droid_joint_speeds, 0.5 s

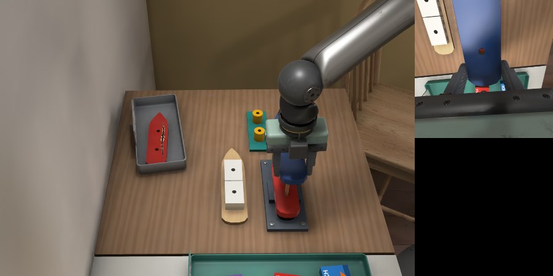R joints 5 36 27 86 -19 65 -65, 590 118 166, -4 -4 -100, -100 0 4, 53. Torso joints 467. Base. Camera 743 828 929, 2 -72 -69, -100 -1 -2

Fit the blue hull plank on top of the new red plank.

[-0.01, 0.06, -0.02, 0.05, -0.03, -0.10, 0.02, 0.61, 0.000, 0.000, 0.000, 0.000]
